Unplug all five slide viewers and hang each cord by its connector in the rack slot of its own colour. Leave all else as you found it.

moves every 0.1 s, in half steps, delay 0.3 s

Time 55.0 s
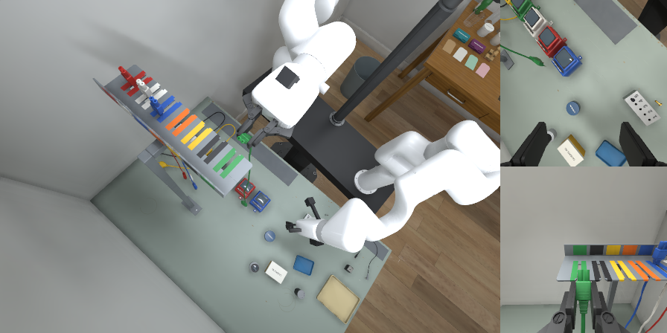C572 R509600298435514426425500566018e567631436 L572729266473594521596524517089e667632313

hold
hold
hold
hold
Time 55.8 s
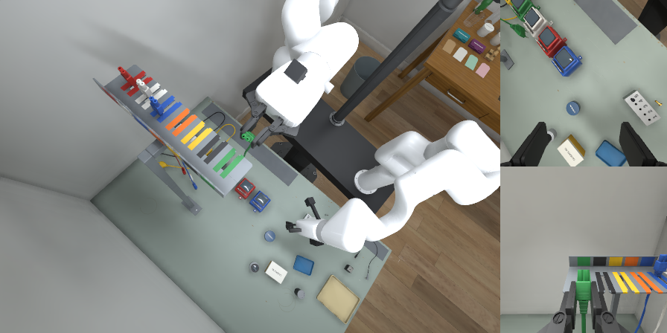C572 R510596297435509425424500565018e566631435 L572729266473594521596524517089e667632313

hold
hold
hold
hold
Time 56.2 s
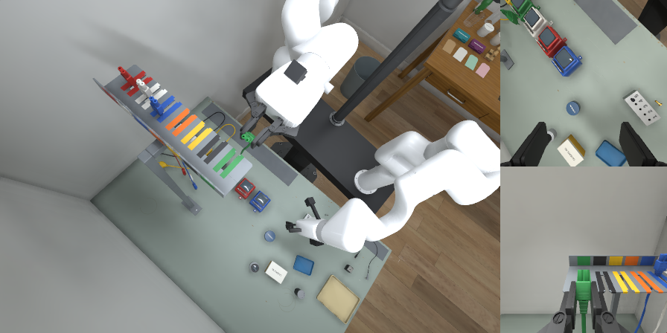C572 R510596297435509425424500565018e567631435 L572729266473594521596524517089e667632313

hold
hold
R483502479
R466502460
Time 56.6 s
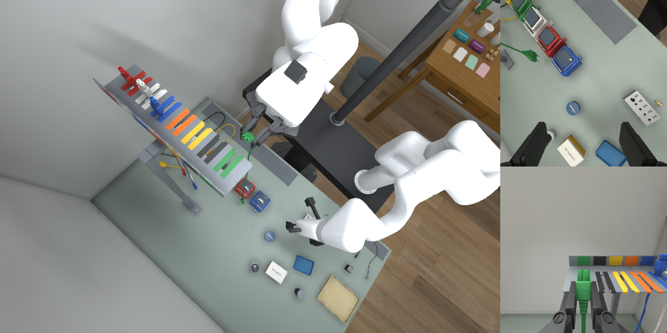C572 R510596297435509425424500565018e567631435 L572729266473594521596524517089e667632313

R452508449
R457502456
R470498462
R472506463
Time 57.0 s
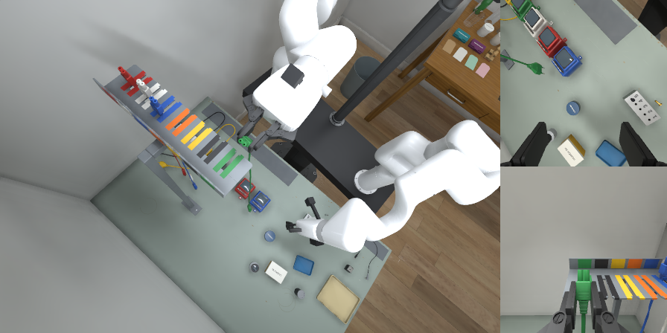C572 R508596293435510425424500565018e563631431 L572729266473594521596524517089e667632313

R476508474
R486502485498498500510
R499500494
hold
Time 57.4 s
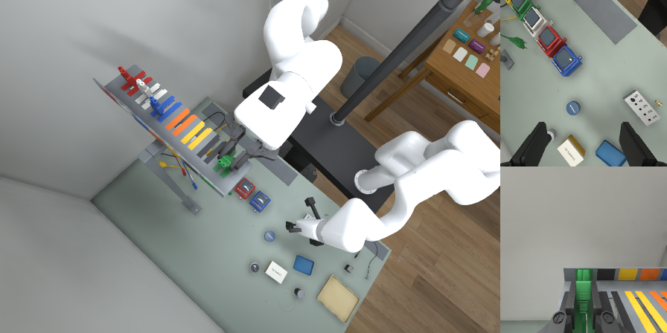C572 R500597285435510425425500566018e556633422 L572729266473594521596524517089e667632313

hold
hold
hold
hold
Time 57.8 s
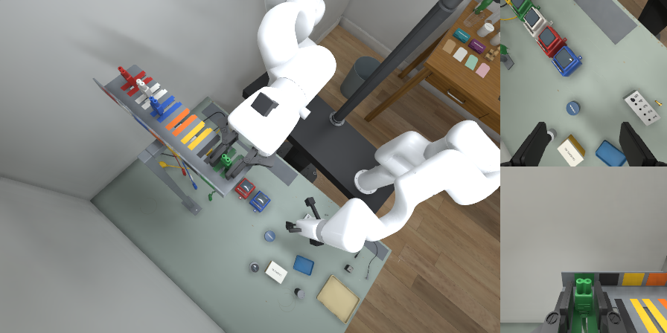C572 R498598282435509424424500565028e554633420 L572729266473594521596524517089e667632313

hold
hold
hold
hold
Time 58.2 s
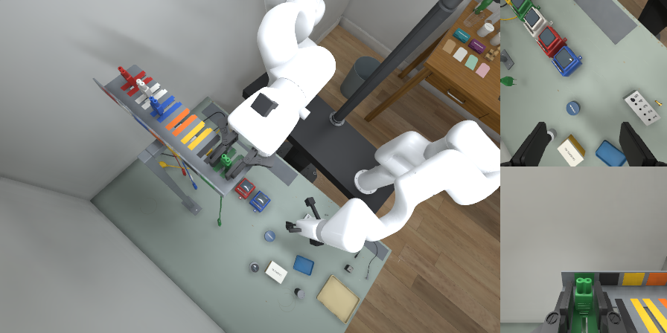C572 R498598282435509424424500565028e554633420 L572729266473594521596524517089e667632313

hold
R511498516
R527496533
R546492552
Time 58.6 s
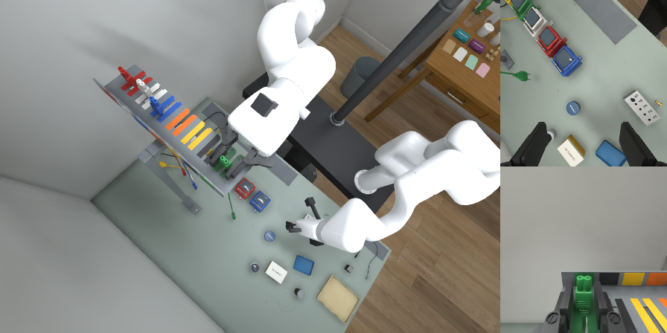C572 R498598283435509424424500565028e554633421 L572729266473594521596524517089e667632313

R553498560
R553508568
R553516568502502500508
R540546562509504495500
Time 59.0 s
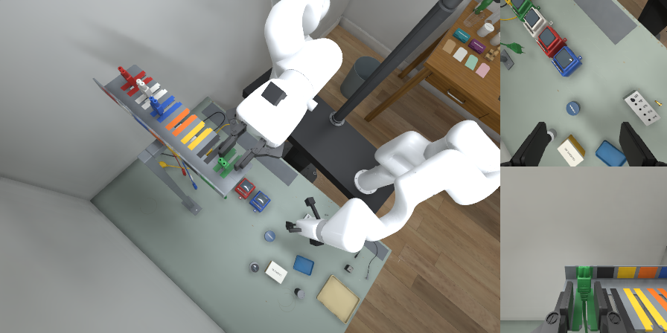C572 R503597288436509424424500565028e559632426 L572729266473594521596524517089e667632313

R517572556514506490500
R491596553518510487500
R481604552521510485500
R477606549523510484500
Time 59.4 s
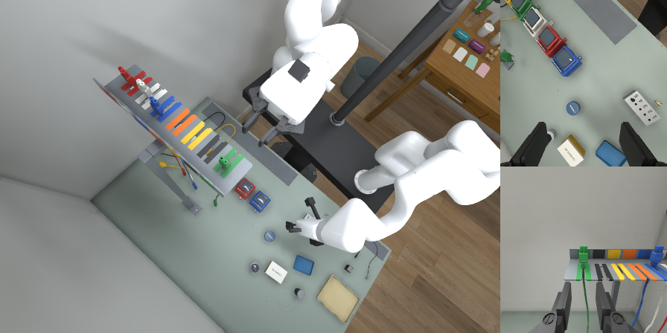C572 R514600301435510425424499565036e571632440 L572729266473594521596524517089e667632313

R471608550523508484500
R470606548521508483500
R472604548519506483500
R472602548519506485500
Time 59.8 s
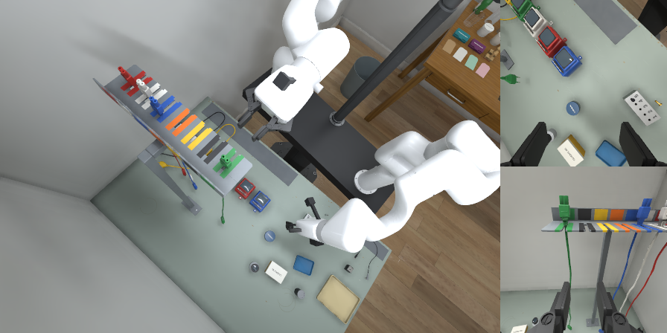C572 R511620312432526431429497570036e577633449 L572729266473594521596524517089e667632313

R469606550521506485500
R469604550519506485500
R469602552517506485500
R469606552517504485500
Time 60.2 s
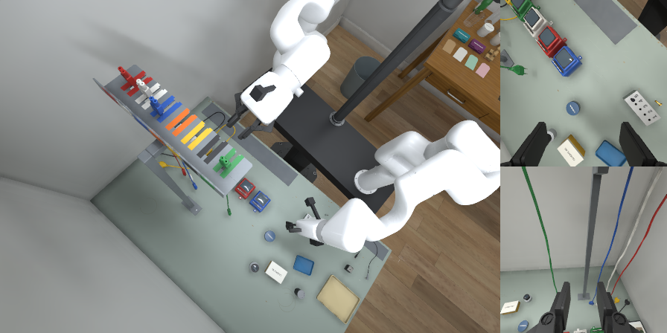C572 R505641322433542439431495573036e578635455 L572729266473594521596524517089e667632313

R472606548516504487500e491502515
R471602550514504488500
R473602550514504488500
R473602550514504488500
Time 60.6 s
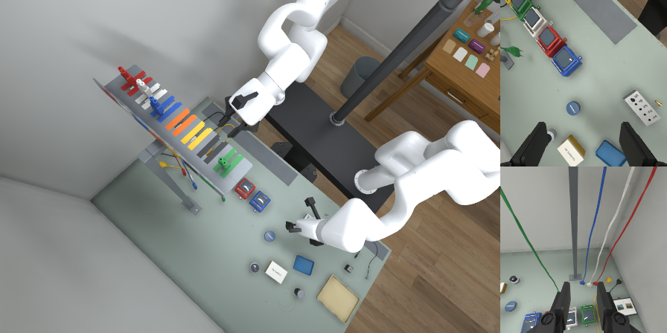C572 R499663332436556448433493574036e579636459 L572729266473594521596524517089e667632313

R471602552512504488500
R473604550510502490500
R473604550508502491500
R476604549506502491500
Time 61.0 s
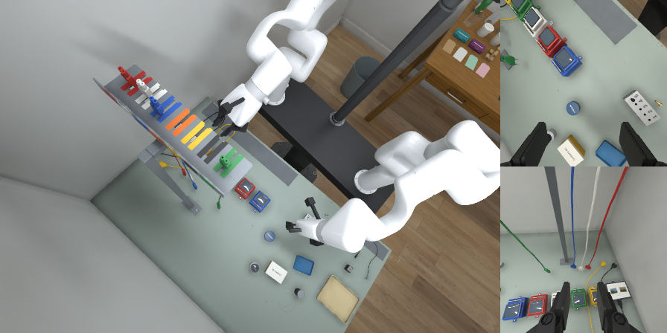C572 R494683342439566455435491575036e578636460 L572729266473594521596524517089e667632313

R476604547502500490500
R478604547498498487500
R480608545494496487500
R480604543486494485500
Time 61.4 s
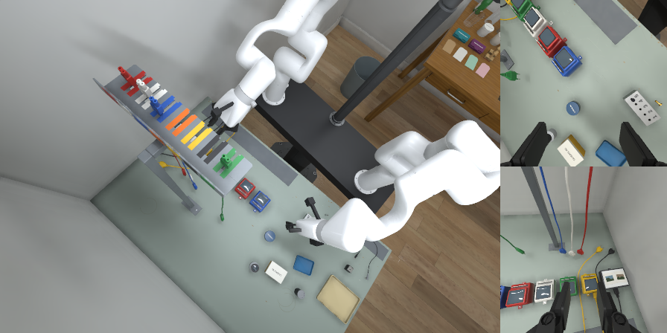C572 R488704352443572460435491576036e577635458 L572729266473594521596524517089e667632313

R483608542480490484500
R485610542481488483500
R490610537489486484500
R491602531508484487500
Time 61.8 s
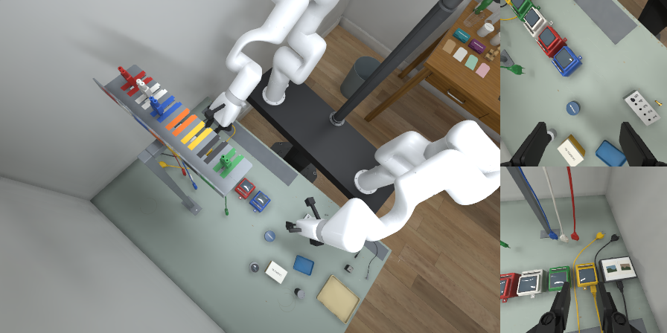C572 R484725361451575456433500574036e571632449 L572729266473594521596524517089e667632313

R496596524524482490500
R497578518534488492500
R502562513536496494500
R501536504525498496500
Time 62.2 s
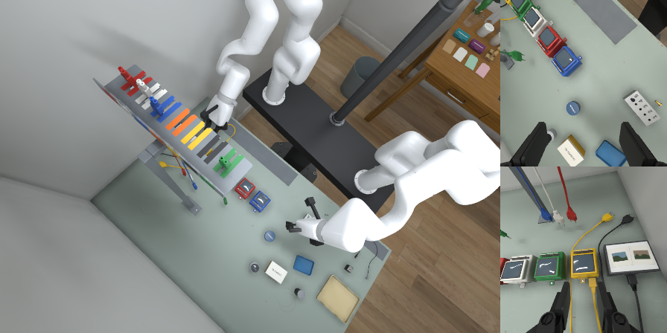C572 R482746368464577448428512568036e550632433 L572729266473594521596524517089e667632313

R503522505513500498500
R497508504
hold
hold
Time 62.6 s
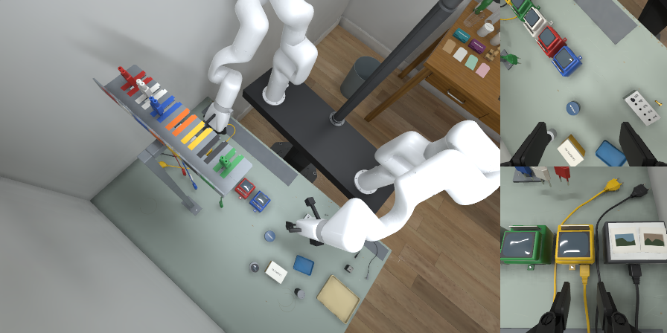C572 R482759371470588464424501565036e543634427 L572729266473594521596524517089e667632313

hold
hold
hold
hold
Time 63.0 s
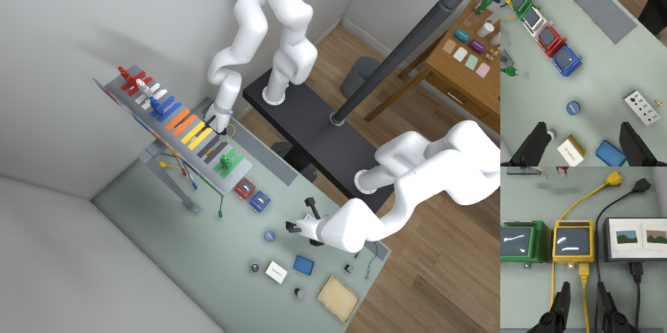C572 R482760371470589465424500565036e543634427 L572729266473594521596524517089e667632313

hold
hold
hold
R492526488
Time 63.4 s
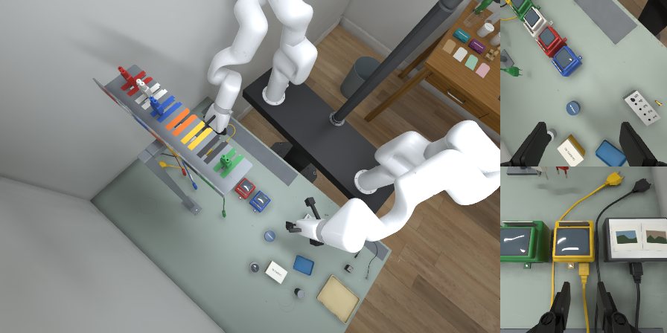C572 R482760371470589465424500565036e543634427 L572729266473594521596524517089e667632313

R482550477
R482562477e458534426
R476538484
R493530493
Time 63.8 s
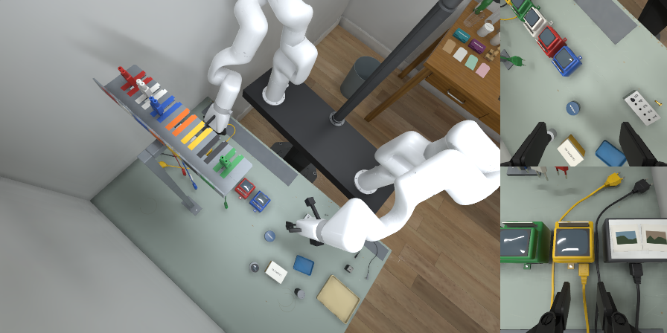C572 R481761370470589465425500566036e542635425 L572729266473594521596524517089e667632313

R495514493
R498506500
hold
R502502500
